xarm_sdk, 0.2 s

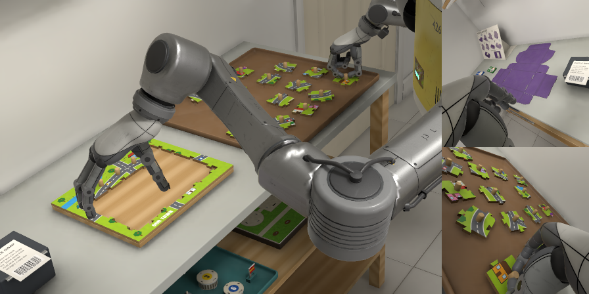R 131 -650 819, 0 0 -100, 95 -30 0, 1, tips 18 38 122, 19 64 124, 7 47 80, -11 43 71. L 694 222 1111, -1 0 -100, -97 -26 1, 104, tips 9 10 133, 25 -112 135, 6 -113 135, -11 -113 131. Base. Camera 570 1200 1764, -3 -85 -52, -99 9 -10
right.set_servo_cartesian([130.7, -649.6, 819.3, -179.8, 0.0, 72.7])
right.set_gripper_position(6)
right.move_thumb(17.6, 38.2, 122.4)
right.move_index(18.7, 63.6, 123.7)
right.move_middle(6.8, 46.6, 79.6)
right.move_ring(-11.0, 43.5, 70.7)
left.set_servo_cartesian([694.0, 222.5, 1111.4, 179.7, 0.1, -75.0])
left.set_gripper_position(850)
left.move_thumb(8.8, 9.9, 133.1)
left.move_index(24.9, -112.4, 134.9)
left.move_middle(6.5, -112.6, 135.3)
left.move_ring(-11.3, -113.2, 131.3)
base.move(0.0, 0.0, 0.0)

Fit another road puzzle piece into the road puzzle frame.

right.set_servo_cartesian([131.4, -648.8, 832.4, -179.8, 0.1, 72.7])
right.set_gripper_position(0)
right.move_thumb(17.6, 42.2, 121.4)
right.move_index(18.7, 59.6, 122.7)
right.move_middle(6.8, 46.6, 75.6)
right.move_ring(-11.0, 43.5, 68.2)
left.set_servo_cartesian([694.1, 222.4, 1111.4, 179.7, 0.1, -75.0])
